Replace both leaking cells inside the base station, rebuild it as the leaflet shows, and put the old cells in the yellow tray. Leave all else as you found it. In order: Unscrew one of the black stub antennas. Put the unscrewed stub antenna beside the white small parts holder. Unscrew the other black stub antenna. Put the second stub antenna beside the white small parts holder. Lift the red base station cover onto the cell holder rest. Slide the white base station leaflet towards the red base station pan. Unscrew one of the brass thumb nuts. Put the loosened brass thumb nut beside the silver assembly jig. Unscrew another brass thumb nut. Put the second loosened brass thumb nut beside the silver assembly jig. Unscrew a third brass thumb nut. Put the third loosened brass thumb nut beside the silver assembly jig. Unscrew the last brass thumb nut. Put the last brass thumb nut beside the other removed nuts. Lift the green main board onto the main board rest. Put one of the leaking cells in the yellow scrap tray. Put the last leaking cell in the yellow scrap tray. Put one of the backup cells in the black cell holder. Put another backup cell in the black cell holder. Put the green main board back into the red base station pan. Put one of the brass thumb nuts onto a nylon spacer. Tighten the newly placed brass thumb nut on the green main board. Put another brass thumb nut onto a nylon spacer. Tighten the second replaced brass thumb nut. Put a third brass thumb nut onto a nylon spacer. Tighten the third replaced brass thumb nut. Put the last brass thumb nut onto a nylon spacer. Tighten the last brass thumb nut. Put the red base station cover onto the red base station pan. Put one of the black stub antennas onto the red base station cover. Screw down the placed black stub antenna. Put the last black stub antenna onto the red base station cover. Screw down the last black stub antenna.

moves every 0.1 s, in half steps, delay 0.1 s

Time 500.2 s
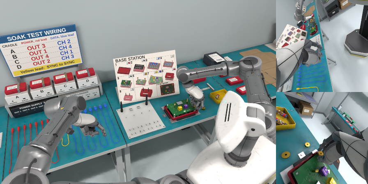C540 R585730495500600500575500434014t516534634i526564636m506564635r489547561e638652480 L443686401488599492420486441000t527415602i531381631m506456570r489459563e433620307

R502506499t499510497
Rt499510497
Rt499512497i498494498
Rt500513496m500494497
R502500499500502500500t500514496i498493497
R502500499500512500500t500514496
R502502499500524500500t499514496m500494498
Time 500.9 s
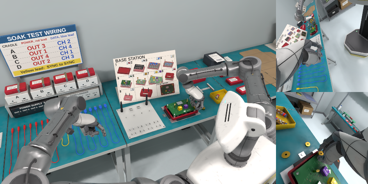C540 R585730495501600500574500433013t516534634i525563635m506564635r489547561e638652480 L443686401488599492420486441000t527415602i531381631m506456570r489459563e433620307

R502502499501544502500t499509498i499495499m500496499
R502500499501566502500t499510498e515496496
R502500499498588501500t499511497i499494498m500495498
R502502499498604501500t499513496m500494498
R502502499500612503500t499514496i499493498e562492479
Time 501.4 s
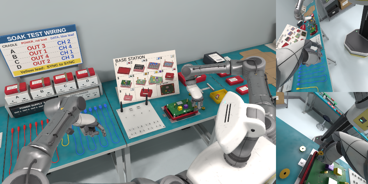C540 R585731495501600500517500402013t516534634i526563635m506564635r489547561e646652478 L443686401488599492420486441000t527415602i531381631m506456570r489459563e433620307

R502500499501612502500t499514496i499493498
R503500498500612500500t499513496
R502502499500614503500t499513496e579478459
R503502500500614503500t499513496
R504500499500612503500t499513496
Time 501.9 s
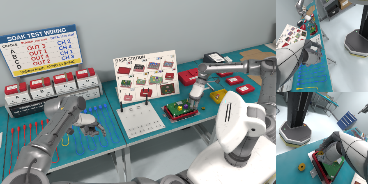C540 R584731495501600500426501433013t516535634i526563635m506564635r489547561e665646469 L443686401488599492420486441000t527415602i531381631m506456570r489459563e433620307

R504500499501604502500t499513496
R504502499501594502500t499513496m500493497e548466458
R503502500502584503500t499512496
R503500500502572503500t499512496
R502500499502562503500t498512496i497491497
